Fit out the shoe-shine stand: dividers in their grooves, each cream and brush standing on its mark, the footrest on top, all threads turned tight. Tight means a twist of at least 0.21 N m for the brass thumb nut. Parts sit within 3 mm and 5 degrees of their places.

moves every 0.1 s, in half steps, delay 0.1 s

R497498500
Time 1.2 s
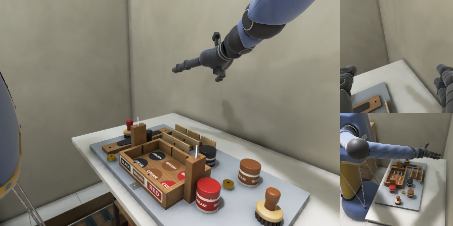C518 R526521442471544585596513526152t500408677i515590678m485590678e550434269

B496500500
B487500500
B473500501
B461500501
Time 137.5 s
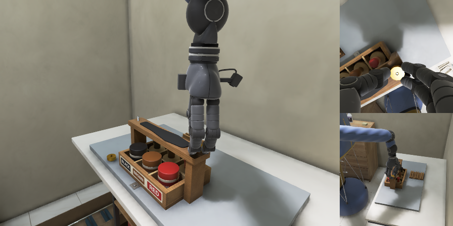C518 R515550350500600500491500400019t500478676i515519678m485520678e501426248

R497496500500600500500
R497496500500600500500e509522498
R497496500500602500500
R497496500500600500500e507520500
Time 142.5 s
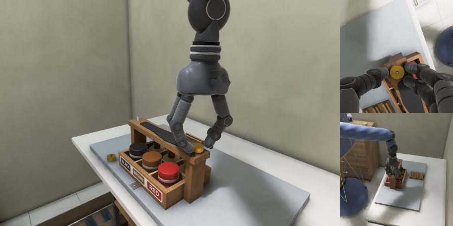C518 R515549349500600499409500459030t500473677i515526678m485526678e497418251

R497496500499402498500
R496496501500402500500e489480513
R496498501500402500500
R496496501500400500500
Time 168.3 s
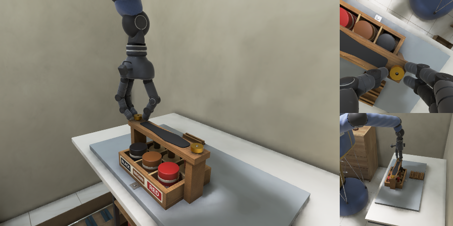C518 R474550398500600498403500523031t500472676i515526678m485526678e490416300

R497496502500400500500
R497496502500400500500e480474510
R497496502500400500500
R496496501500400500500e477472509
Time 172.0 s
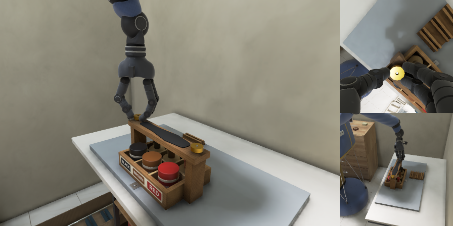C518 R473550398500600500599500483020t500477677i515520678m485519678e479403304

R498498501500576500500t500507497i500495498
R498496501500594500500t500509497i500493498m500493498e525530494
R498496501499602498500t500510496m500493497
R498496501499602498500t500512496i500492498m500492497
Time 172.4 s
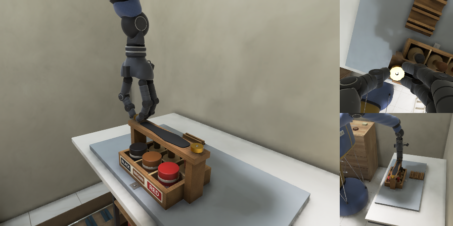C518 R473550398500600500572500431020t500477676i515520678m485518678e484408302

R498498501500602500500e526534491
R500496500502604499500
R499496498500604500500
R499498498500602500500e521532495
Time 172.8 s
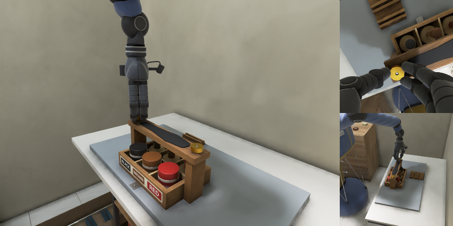C518 R473550398501600500506500400019t500477676i515519678m485518678e489415300

R500498500500600500500
R499496498499598498500
R499498498499598498500e518532497
R500498497500600500500
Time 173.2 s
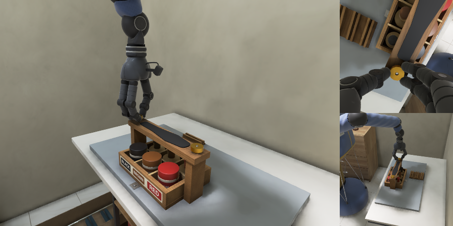C518 R473550398501600499437500422019t500477676i515519678m485518678e493421299

R500498497500600500500e516528495
R499498496500598500500
R498498497499598498500
R499498496500600500500e513530498
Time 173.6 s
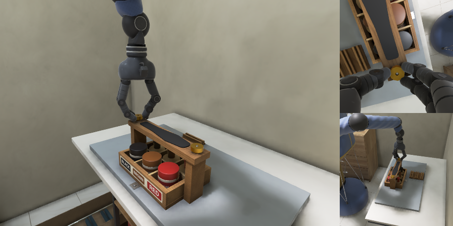C518 R474550398501600499401500484019t500478676i515519678m485519678e496427298

R498498497500598500500
R498498497500598500500
R498498497500598500500e512528496
R496496498500600500500
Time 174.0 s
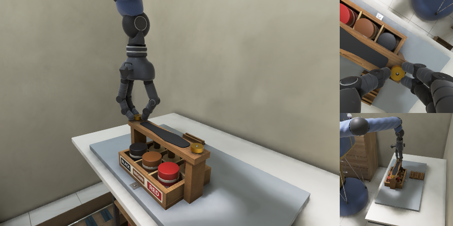C518 R474550398500600499416500554019t500479676i515520678m485519678e499432297

R496498498500598500500e510524497
R496498498500600500500
R496496498500600500500t500509496i500490496
R497496500500598500500e509524498
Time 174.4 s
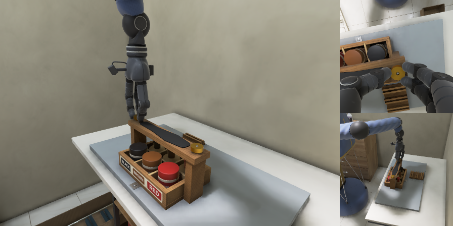C518 R473550397500600500473500596019t500479676i515520678m485519678e501438296

R497496500500598500500
R497496500500596500500e506516498
R497496500500586500500e494484502
R497496500500570500500e481450504
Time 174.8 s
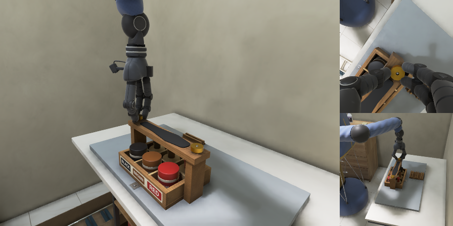C518 R473550397500600500542500591019t500478676i515520678m485519678e502439296

R497494500500542500500e482456503
hold
R499496498500502500500
hold
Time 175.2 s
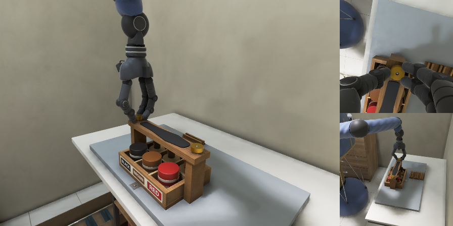C518 R473550397500600500563500577019t500478676i515520678m485518678e499433296

hold
R498496501t500508497i500493498m500494498
Rt500503499i500497499m500498499
Rt500499500i500501500m500501500
R498496501500494500500t500498500i500502500m500502500
R497494500500472500500t500497500i500503500m500503500
R497492500500444500500i500503500m500503500e492484506
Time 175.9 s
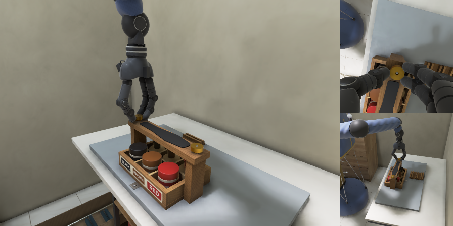C518 R473550397500600500561500579023t500475676i515522678m485520678e499433296

R496492501499422498500t500498500e488476507
R497496502499408498500t500500499i500502500m500503500e488476507
R497500500500402500500t500499500i500502500m500503500
R500498500500402500500m500503500e490478503
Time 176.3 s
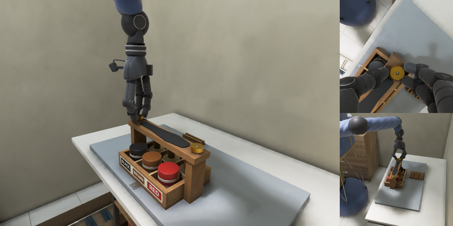C518 R473550397500600499507501600028t500474676i515525678m485523678e496427297

R499498498500402500500
R498496501500400500500e484476509
R498496501499398498500
R498498501499400498500e484474512
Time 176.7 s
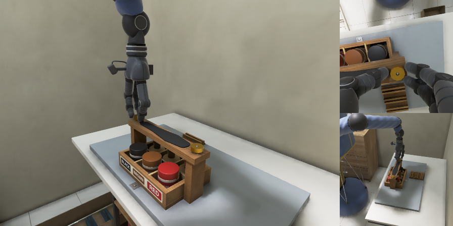C518 R474549397500600499438501579030t500473676i515526678m485526678e493421298

R498498501500398500500
R498496501500398500500e483474507
R498498501500398500500
R497496502500398500500e479472513
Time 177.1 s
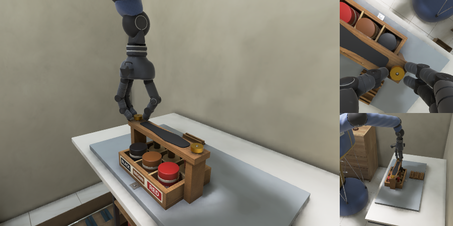C518 R474550397500600499401501516030t500473676i515526678m485526678e489415300

R497498502500398500500
R496496501500396500500
R496498501500398500500e477474512
R496496501500400500500
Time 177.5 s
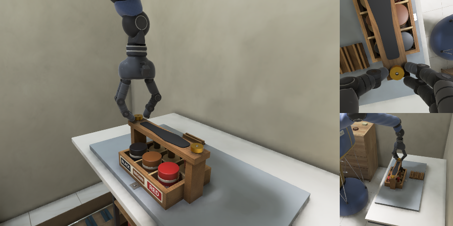C518 R473550398500600499417499444030t500473676i515526678m485526678e484409303

R496496501502398499500
R496496501502398499500e475472511
R497496500500396500500
R497496500500398500500
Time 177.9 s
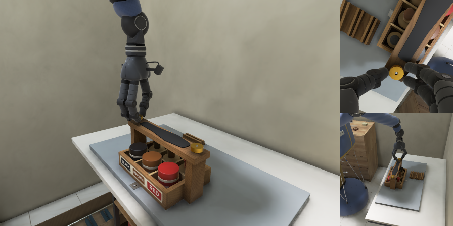C518 R473549398501600499478500402030t500473676i515526678m485526678e478402305

R497498500500398500500e472474516
R497498500500398500500
R496496501500398500500
R496496498500398500500e470476517
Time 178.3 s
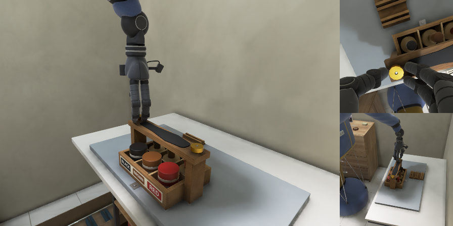C518 R473549398501600499551499414030t500473676i515526678m485526678e472396308

R497498500500400500500
R497498500500406500500e487492509
R497500500500420500500e524522492
R497500500500444500500e540532483
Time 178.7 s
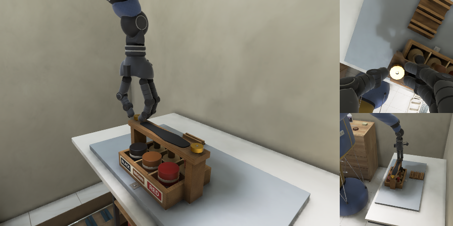C518 R473550398500600499595499468031t500473676i515526678m485526678e470394309

R499500498500474500500
hold
hold
hold
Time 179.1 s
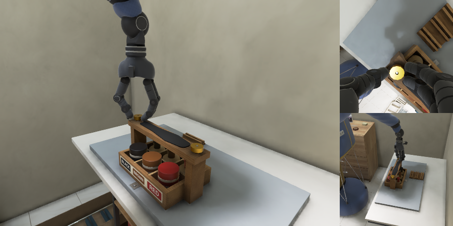C518 R473550398500600500599500486030t500473676i515526678m485526678e472396308

hold
R500500500502500499500t500503500i500496500m500497500e514514495
R500500500t500504500i500495500m500496500e521522492
Ri500495500m500496500e523524491
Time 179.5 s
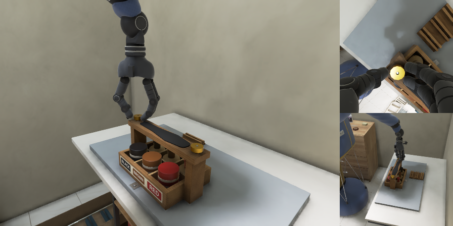C518 R473550398501600500599499485028t500474676i515524678m485525678e474398306

Rt500499500i500495500m500496500e521522495
Ri500495500m500496500e521522495
Ri500500499m500496500e521522495
Ri500500499m500496500
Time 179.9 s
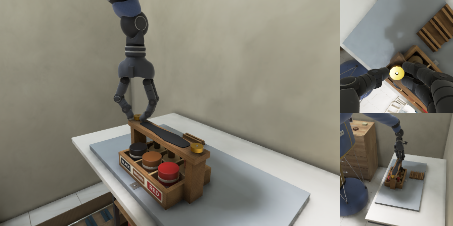C518 R473550398501600500599499485023t500474676i515520679m485520678e478401304

R496498501500504500500m500496500
R496496501500526500500t500502500i500498500m500499500
R498496501500552500500t500506498i500494498m500496498
R498498501500576500500t500510497i500491498m500493497
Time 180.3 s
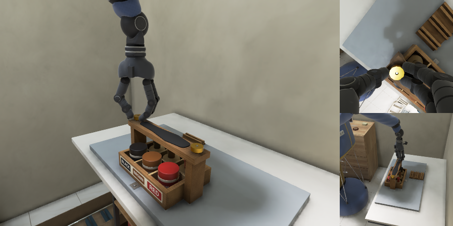C518 R473550398501600500596499473023t500475676i515520678m485519678e480403303

R497498500500594500500t500510496i500491497m500491496
R497498500500602500500t500510497e525534494
R498496501500602500500m500492498
R498496501500604500500
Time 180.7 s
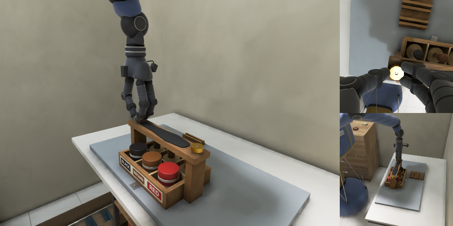C518 R473550398501600500558499418019t500476676i515518677m485517677e485410301

R498498501500604500500e524532495
R498498501500604500500
R498498501500602500500
R500498500500604500500e519534496
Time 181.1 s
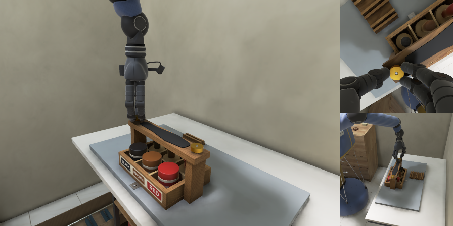C518 R473550398501600500486500401019t500476676i515518677m485517678e490417300

R500498500500602500500
R500498500499600498500
R502498499500598500500e516528498
R500498497500598500500
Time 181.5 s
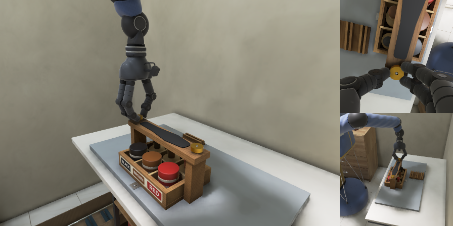C518 R473550398501600499423500436019t500476676i515518677m485518678e493422299

R500498497500598500500
R500498497499598498500e515530497
R499498496499600498500
R498498497500600500500e513528498
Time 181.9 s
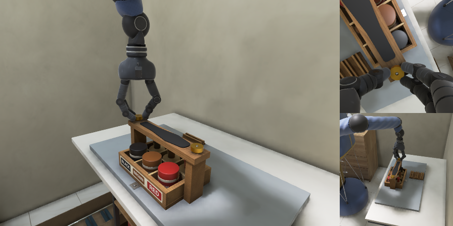C518 R473550398501600499400501503019t500477676i515519677m485518678e497428298

R499498496500598500500
R498498497500598500500e512526496
R498498497500598500500
R498498497500598500500
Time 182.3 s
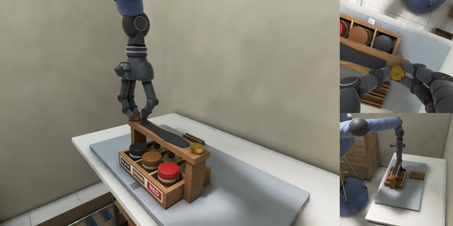C518 R474550398500600500427500569019t500478676i515519678m485519678e499433296

R496498498498600501500e512526499
R496498498498598501500
R496496498500598500500
R496496498500598500500e507524500
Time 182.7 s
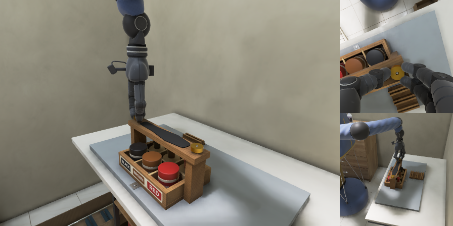C518 R473550397500600500491500600019t500478676i515519678m485519678e502439296

R494496499500596500500e502512503
R496496501499584498500e491478504
R496496501500566500500e479450508
R496496501500538500500e484460505
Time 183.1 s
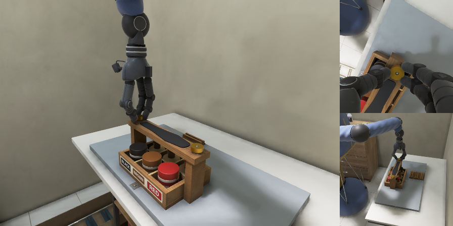C518 R473550398500600500554500584019t500477676i515519678m485518678e500435296

R497496500
hold
R497496500
Rt500506498i500493498m500493497
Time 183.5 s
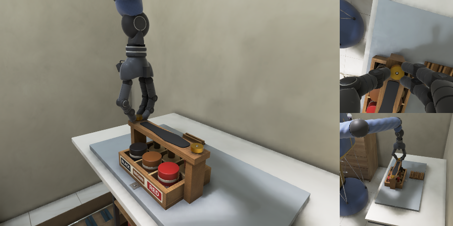C518 R473550397500600500563500578019t500477676i515519678m485518678e499432296

R498498501t500502499i500498499m500498499
R500498500t500499500i500501500m500501500
R500498500t500498500i500502500m500502500
R500498500500496500500t500497500i500504500m500504500
R497496500500472500500t500497500i500504500m500504500
R496494498500446500500e492484503
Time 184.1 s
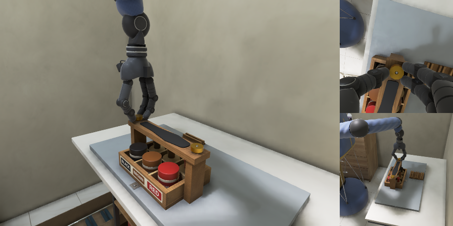C518 R474550397500600500560500580025t500474676i515522678m485521678e499432296

R494492499500422500500t500499500i500503500m500505500
R496494501500408500500t500501500
R498498501500402500500e488480507
R500498500499402498500t500500501m500501500
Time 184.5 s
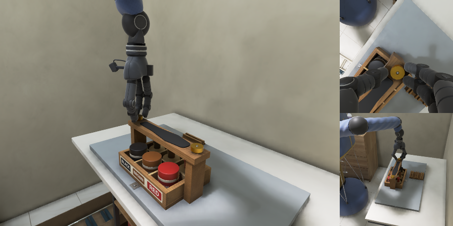C518 R473550397499600499505501600030t500473676i515525678m485526678e496427297

R497496500499402498500e486474508
R497498500500400500500
R498498501500400500500e485474506
R498498501500402500500
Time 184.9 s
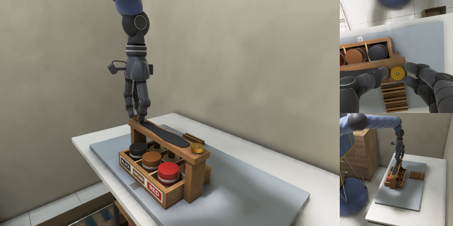C518 R473550397500600499438501578031t500472677i515525678m485526678e493421298

R498496501500402500500e483474507
R498498501500402500500
R497498502500400500500e483474510
R497498502500398500500
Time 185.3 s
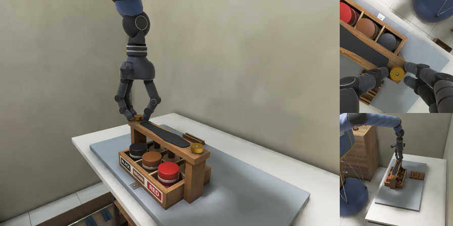C518 R474550397500600499401500517031t500472677i515526678m485526678e489415300

R497496502502396499500e480472510
R498496501502396499500
R496496501500398500500
R496498501500398500500e475474513
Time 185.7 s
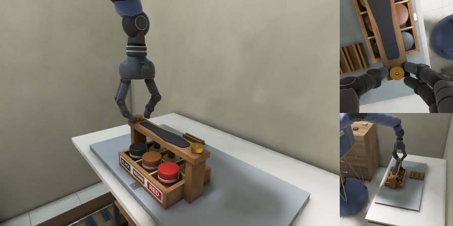C518 R474550398501600499417500444031t500472677i515526678m485526678e485409302

R497496500500398500500
R496496501500398500500
R496496501500396500500e473472515
R496498501500398500500
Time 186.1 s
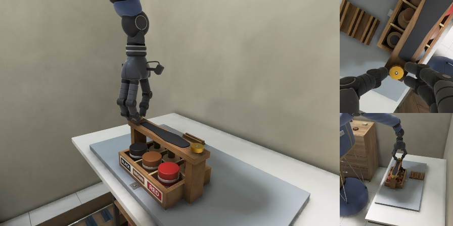C518 R473550398500600499478499402031t500472677i515526678m485526678e478402305

R496496501502396499500
R496498498502396499500e472474513
R499496498500396500500
R497496500500398500500
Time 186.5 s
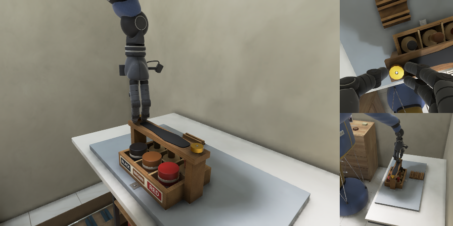C518 R473550398501600500551499414031t500472677i515526678m485526678e472395308

R497498500500398500500e469478518
R497498500500402500500e481486514
R497500500500416500500e516514495
R499500498500438500500e540532483
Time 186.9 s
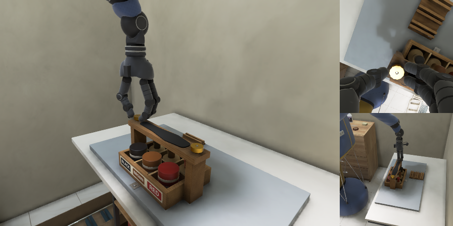C518 R473549398500600500595500470031t500472677i515526678m485526678e468393309

R499502498500468500500
hold
hold
R494496505t500504499i500498500m500499500e513514498
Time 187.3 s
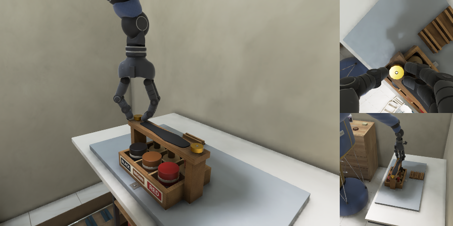C518 R473550397500600500600500491031t500472677i515526678m485525678e471395308

Rt500506499i500496500m500496500e521520495
Rt500506500i500496500m500495500e524524492
Rt500505500i500496500m500496500e521522492
Rt500499500i500496500m500495500e520522493
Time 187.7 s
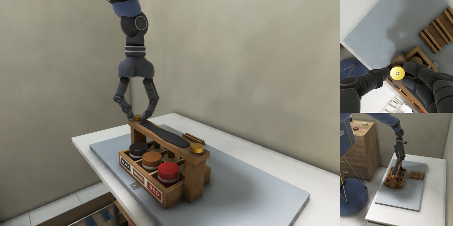C518 R473550398500600500600500490022t500477677i515522678m485522678e475399306

R497496502t500501499i500500501m500499500e521522495
Rt500506498i500497499m500497499e521522495
R497498502502504499500t500511496i500494497m500494497e524528492
R496498501502526499500t500509497e543550484
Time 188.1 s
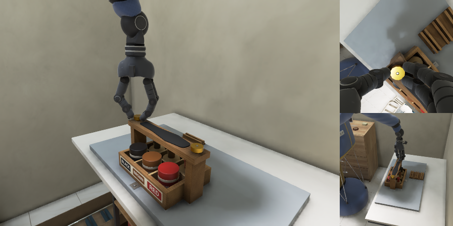C518 R473550398500600500599500490020t500478676i515521678m485521678e479403304

R498498501500552500500m500493498
R500498500500576500500t500508498i500493498m500492498
R499496498499594498500t500510497i500493498m500491498
R499498498500600500500t500511496i500493498m500492497
